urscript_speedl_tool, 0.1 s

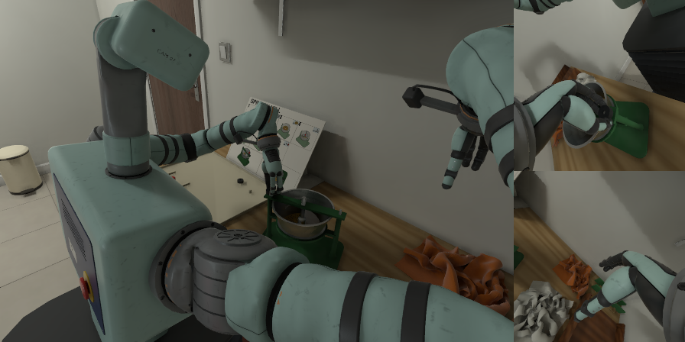R 323 233 406, 0 100 0, 75 0 66, 81, tips 13 -10 103, 18 89 104, 3 89 105. L 41 453 688, -1 100 0, -36 0 93, 18, tips 12 -22 104, 18 -54 105, 3 -51 105. Base. Camera 629, 0 50 87, 100 0 0

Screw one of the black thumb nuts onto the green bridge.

speedl(in_tool([0.000, 0.000, 0.000, 0.00, 0.00, 0.00]), a=5) # right
rq_move(0) # right
set_thumb([0.000, 0.000, 0.000]) # right
set_index([0.000, 0.000, 0.000]) # right
set_middle([0.000, 0.000, 0.000]) # right
speedl(in_tool([0.001, -0.006, 0.001, 0.00, -0.01, 1.89]), a=5) # left
rq_move(245) # left
set_thumb([0.000, 0.000, 0.000]) # left
set_index([0.000, 0.000, 0.000]) # left
set_middle([0.000, 0.000, 0.000]) # left
set_base([0.000, 0.000, 0.00])
